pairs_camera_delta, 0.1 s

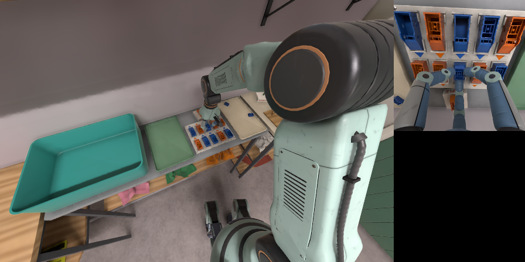R 58 -31 687, 0 55 83, -100 -8 4, 19, tips 0 -18 146, 16 9 146, -15 8 146. Camera 592, 0 -56 -83

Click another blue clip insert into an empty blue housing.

position x=+0 y=+1 z=+1 rotation rx=-0.2 ry=+0.0 rz=-0.3 grip=+3 thumb thumb_x=+0 thumb_y=-2 thumb_z=+0 index index_x=+2 index_y=+2 index_z=+0 middle middle_x=-2 middle_y=+2 middle_z=+0
